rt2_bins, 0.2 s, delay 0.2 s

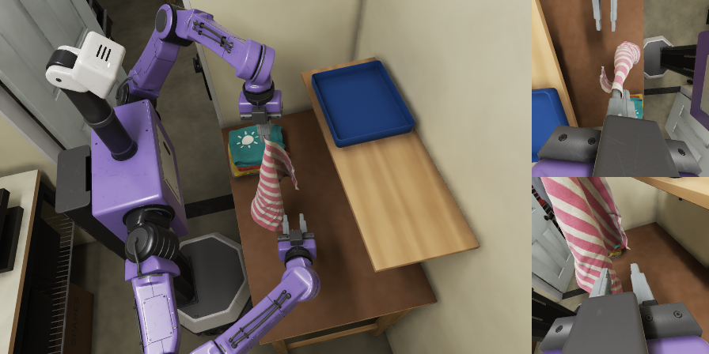R 426 -228 308, 20 91 -36, 98 -22 0, 34. L 404 -79 521, -2 -14 -99, -94 34 -3, 2. Base. Camera 315 -627 1223, 7 52 -85, 96 -27 -8

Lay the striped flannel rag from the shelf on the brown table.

0 128 130 128 130 127 128 162 127 128 128 128 128 127 255 128 128 128
